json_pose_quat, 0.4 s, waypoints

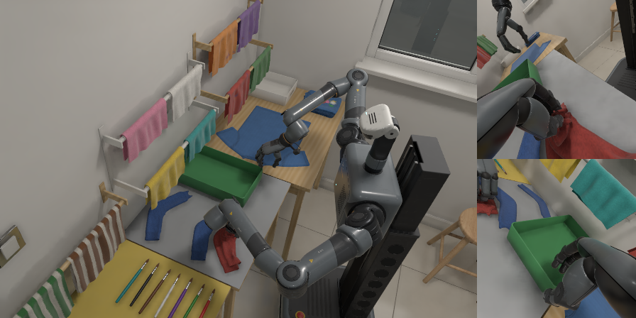R 401 -241 132, 0 0 -100, 100 5 0, 40, tips 17 19 123, 26 75 124, 6 75 124, -15 75 121. L 516 76 44, -1 -4 -100, 37 93 -4, 0, tips 19 -45 120, 25 -61 124, 6 -60 124, -13 -56 121. Base. Camera 465 1039 1346, 4 -73 -68, -99 -12 7
{"right": {"position": [0.401, -0.241, 0.132], "rotation": [0.000, -0.688, -0.726, 0.001], "gripper": 0.040, "thumb": [0.017, 0.019, 0.123], "index": [0.026, 0.075, 0.124], "middle": [0.006, 0.075, 0.124], "ring": [-0.015, 0.075, 0.121]}, "left": {"position": [0.516, 0.076, 0.044], "rotation": [0.001, -0.190, -0.982, 0.021], "gripper": 0.000, "thumb": [0.019, -0.045, 0.120], "index": [0.025, -0.061, 0.124], "middle": [0.006, -0.060, 0.124], "ring": [-0.013, -0.056, 0.121]}, "base": [0.000, 0.000, 0.000]}

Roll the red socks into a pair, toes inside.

{"right": {"middle": [0.006, 0.074, 0.124]}, "left": {"position": [0.512, 0.073, 0.066], "rotation": [-0.002, -0.157, -0.988, 0.004], "thumb": [0.021, -0.065, 0.110], "index": [0.023, -0.043, 0.117], "middle": [0.006, -0.050, 0.120], "ring": [-0.013, -0.055, 0.121]}}
